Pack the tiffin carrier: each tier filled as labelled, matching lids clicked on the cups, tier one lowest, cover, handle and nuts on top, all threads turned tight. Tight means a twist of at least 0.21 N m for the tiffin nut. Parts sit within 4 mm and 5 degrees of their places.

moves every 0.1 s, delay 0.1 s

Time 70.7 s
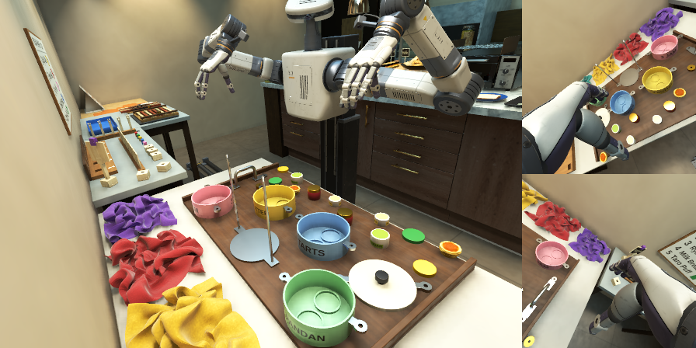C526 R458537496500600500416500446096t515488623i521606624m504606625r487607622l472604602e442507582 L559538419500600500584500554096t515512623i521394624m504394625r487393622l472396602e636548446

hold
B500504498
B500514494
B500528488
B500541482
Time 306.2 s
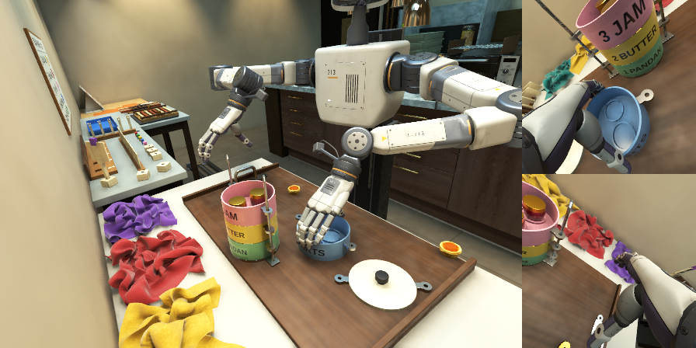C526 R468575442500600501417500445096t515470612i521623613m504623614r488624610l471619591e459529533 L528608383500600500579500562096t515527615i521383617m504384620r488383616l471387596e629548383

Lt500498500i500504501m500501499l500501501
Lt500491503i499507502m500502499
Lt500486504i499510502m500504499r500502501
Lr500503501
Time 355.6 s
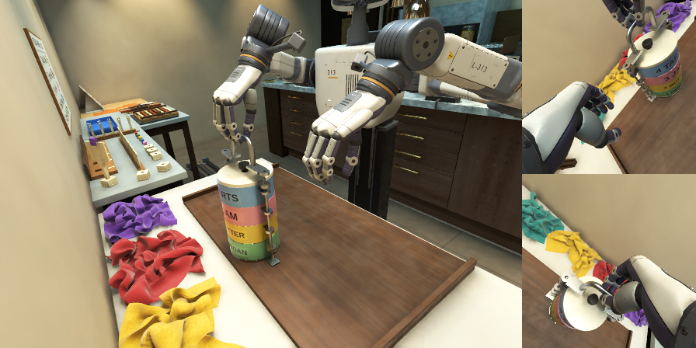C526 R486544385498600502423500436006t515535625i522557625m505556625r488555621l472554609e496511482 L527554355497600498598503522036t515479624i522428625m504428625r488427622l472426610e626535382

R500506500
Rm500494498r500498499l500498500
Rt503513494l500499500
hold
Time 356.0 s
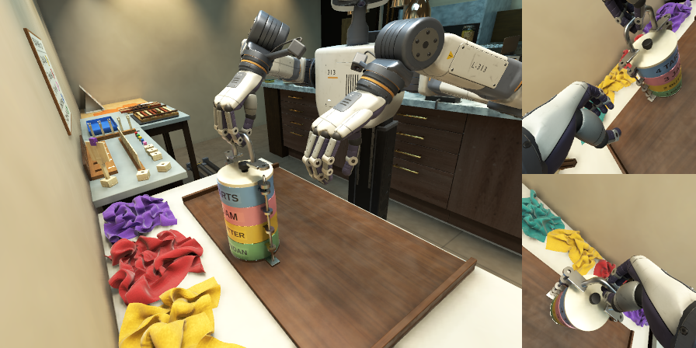C526 R486546385498600502423500436000t514544622i521552624m505552624r488554620l472554609e495512482 L527554355497600498598503522036t515479624i522428625m504428625r488427622l472426610e626535382

Rr500501501l501499500
R500496500
R500490500i499493497
R497487501499501501500r500499500
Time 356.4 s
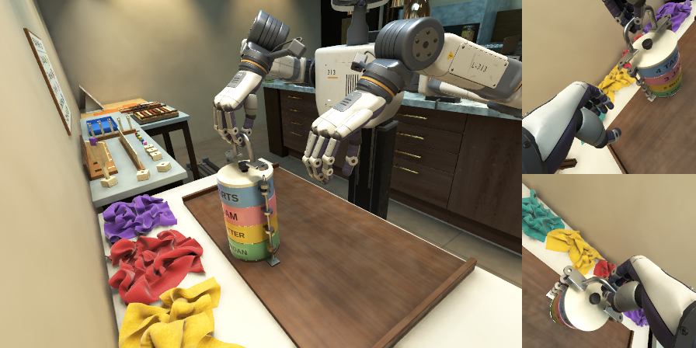C526 R486546385498600502423500436000t514545622i522553624m504551624r488554621l472553610e495512482 L527554355497600498598503522036t515479624i522428625m504428625r488427622l472426610e626535382

R493488502498505503500l501498499
R492493503498506504500
hold
R498499500r500499500l501500500
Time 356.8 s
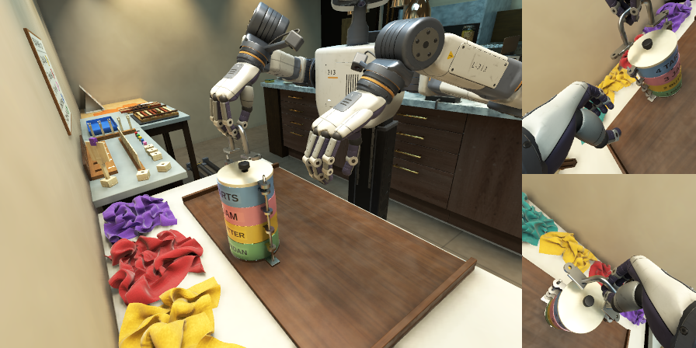C526 R484542385495600500420496440000t514545622i521553624m504552624r488554621l473552609e496510482 L527554355497600498598503522036t515479624i522428625m504428625r488427622l472426610e626535382

hold
R500499500
Rr500499499
Rr500498499l499500500
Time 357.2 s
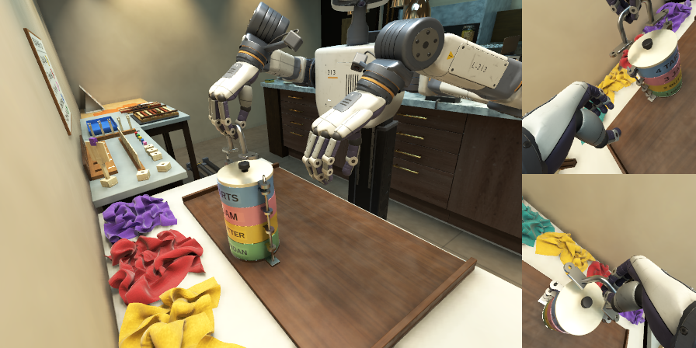C526 R483541385494600500420495441000t514545622i521553624m504552624r488553621l473552609e496510482 L527554355497600498598503522036t515479624i522428625m504428625r488427622l472426610e626535382

Re501495502
Rr500499500
R501499500i499493498
Rl501499500
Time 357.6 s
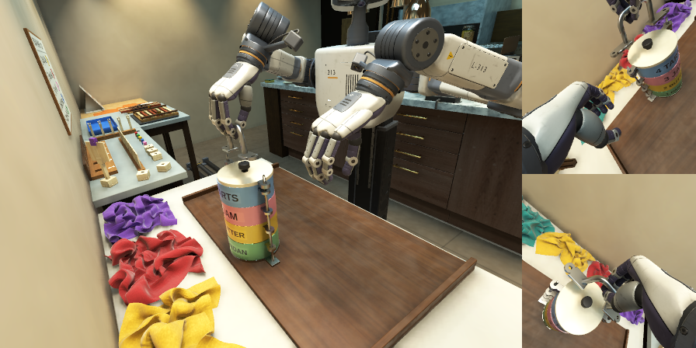C526 R483541385494600500420495440000t514545622i521553624m504552624r488553621l472552609e496508482 L527554355497600498598503522036t515479624i522428625m504428625r488427622l472426610e626535382

hold
Ri499492497
Rl500499500
R501502500501499501500
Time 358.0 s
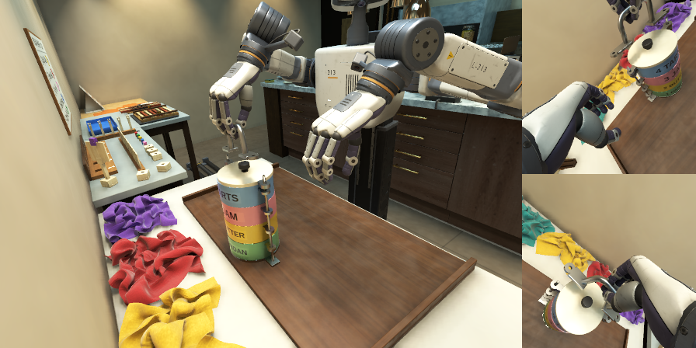C526 R483541385494600500420495440000t514545622i521553625m504551624r488553621l473551609e496508482 L527554355497600498598503522036t515479624i522428625m504428625r488427622l472426610e626535382

R502504500503497502500
R503505499504496503500
R503505499504496503500
R503505499504496503500
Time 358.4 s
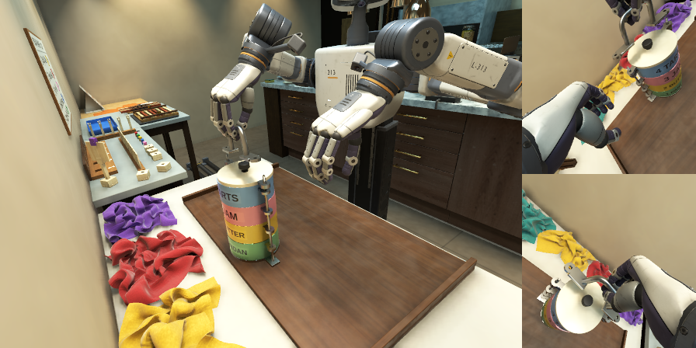C526 R484543385492600503422495438000t514545622i521553625m504551624r488553621l472551609e497509482 L527554355497600498598503522036t515479624i522428625m504428625r488427622l472426610e626535382

R503506500504496503500
R503506500505496503500
R503505499505496502500
R503504499504496502500
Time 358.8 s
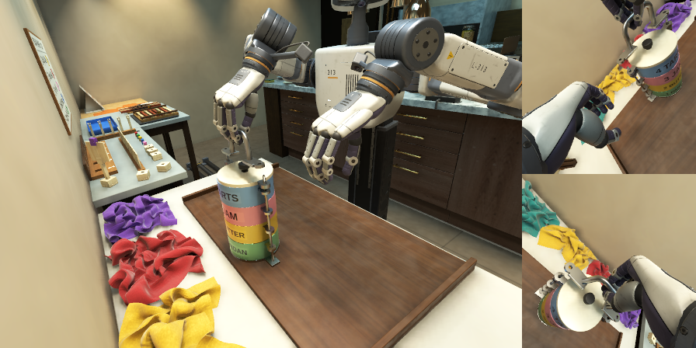C526 R485545385487599508425496434000t514545622i521553625m504551624r488553621l472551609e498510480 L527554355497600498598503522036t515479624i522428625m504428625r488427622l472426610e626535382

R503504499503497502500
R501503500502498502500
R500501500
hold
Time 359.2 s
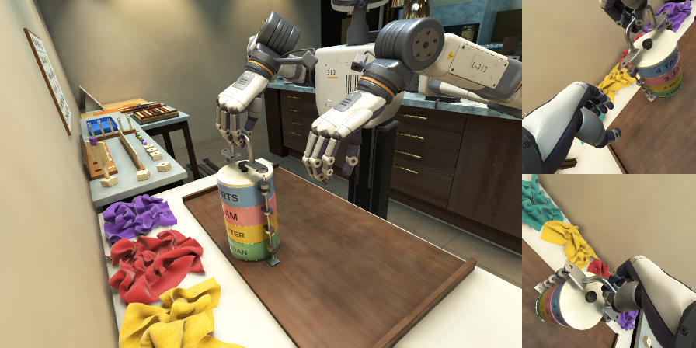C526 R486547385484598512428497430000t514545622i521553625m504551624r488553621l472551609e500511479 L527554355497600498598503522036t515479624i522428625m504428625r488427622l472426610e626535382

Ri500493497
hold
R501500500
R501501500501500500500
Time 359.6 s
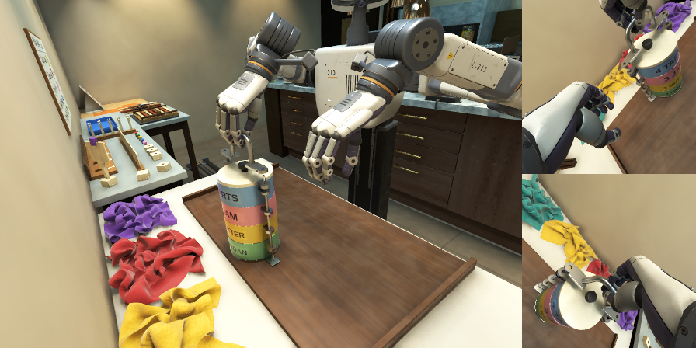C526 R485547385484598512429497430000t514545622i521553624m504551624r488553621l472551609e500511479 L527554355497600498598503522036t515479624i522428625m504428625r488427622l472426610e626535382

R501502500r500499499
R500503500502500501500
R500503500
hold
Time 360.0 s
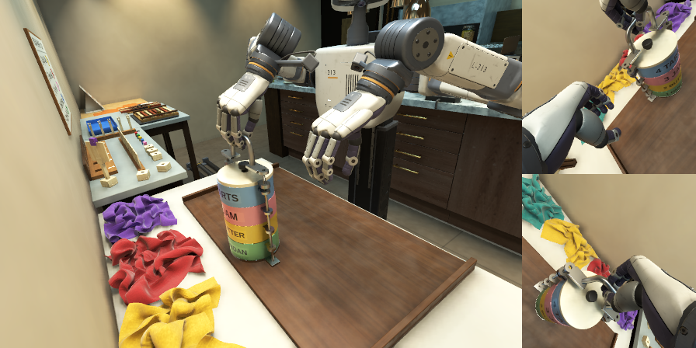C526 R486547385484598513429498430000t515545622i522553624m504551624r488553621l472551609e500511479 L527554355497600498598503522036t515479624i522428625m504428625r488427622l472426610e626535382

hold
hold
R501501501
R501503500
R500504500i499494498
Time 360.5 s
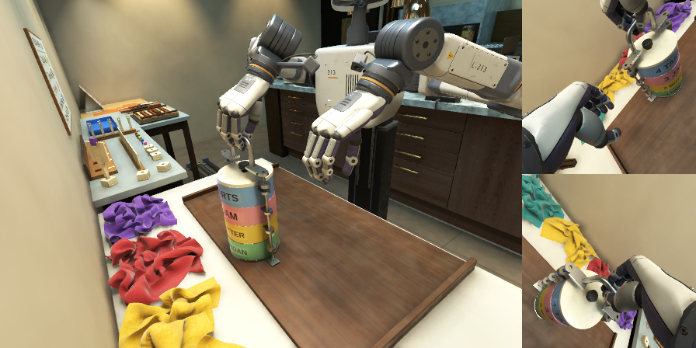C526 R486548385483598514429498430000t515545622i522553624m504551624r488553621l472551609e501511478 L527554355497600498598503522036t515479624i522428625m504428625r488427622l472426610e626535382

R500504500l501499499
R500504501
R500504501i499493497
hold
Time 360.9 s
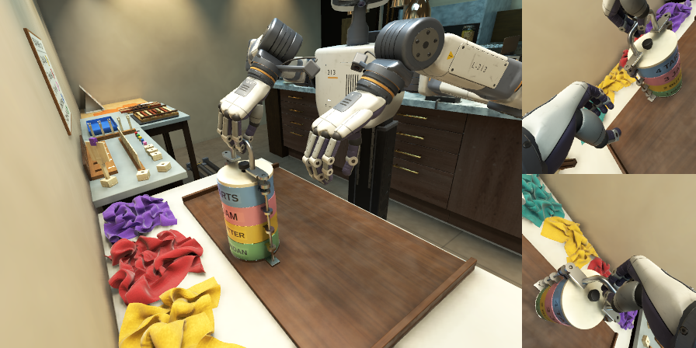C526 R486550385483598514429498430000t515545622i521553625m504551624r488552620l472550609e500512478 L527554355497600498598503522036t515479624i522428625m504428625r488427622l472426610e626535382

hold
R500500500499500500500
hold
hold
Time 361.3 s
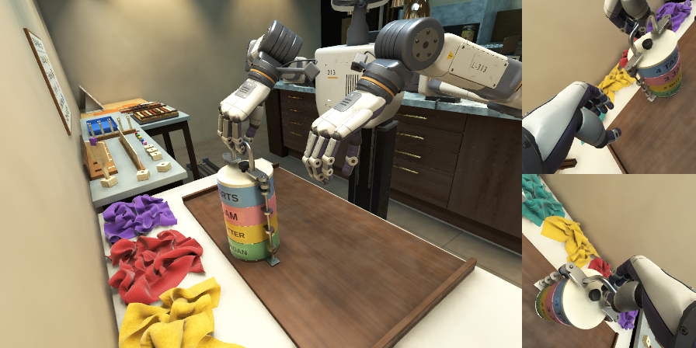C526 R486551386483598514429498430000t515545622i521553624m504551624r488552620l472550609e499512479 L527554355497600498598503522036t515479624i522428625m504428625r488427622l472426610e626535382

hold
R500501500
R500503500
R500504500
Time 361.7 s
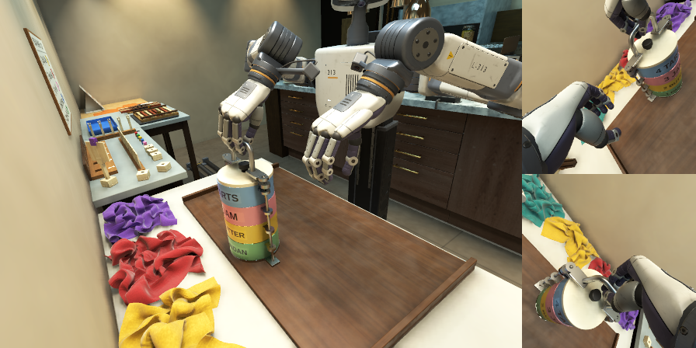C526 R486551386483598513429497430000t515545622i521553624m504551624r488552620l472550609e499512479 L527554355497600498598503522036t515479624i522428625m504428625r488427622l472426610e626535382

R500505500
R500505500
R500505500
Rt503512495
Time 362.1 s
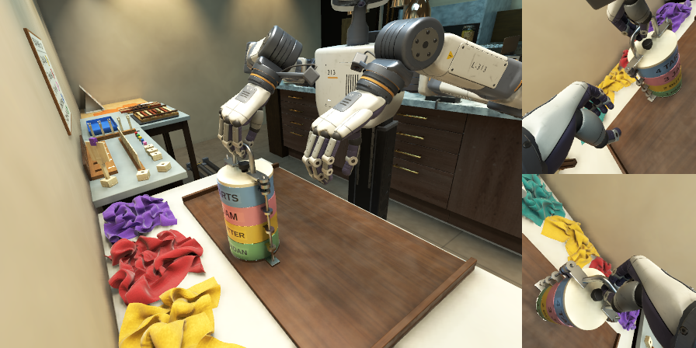C526 R486553386483598513429497430000t514545622i521553624m504552624r488552620l472550609e498513479 L527554355497600498598503522036t515479624i522428625m504428625r488427622l472426610e626535382

Ri499492497l500501500
Rr500500501
hold
Rl501501500
Rr500499500
Ri500493497
Rt502503498i500500499m500504500r500505501l499506501
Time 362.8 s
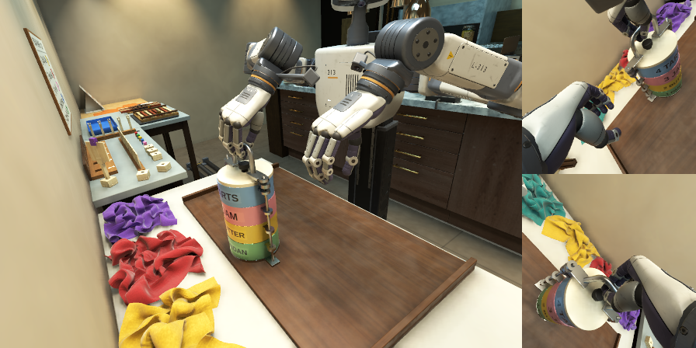C526 R486553386483598513429497430000t514545622i521553625m504552624r488552621l472552609e498514479 L527554355497600498598503522036t515479624i522428625m504428625r488427622l472426610e626535382

Rt501486502i500513501m500513501r500514501l498515502
Rt501474503i500522501m500518501r500519500l500524501
Rt500474503i500521501m500521501r500520500
Rr500512500
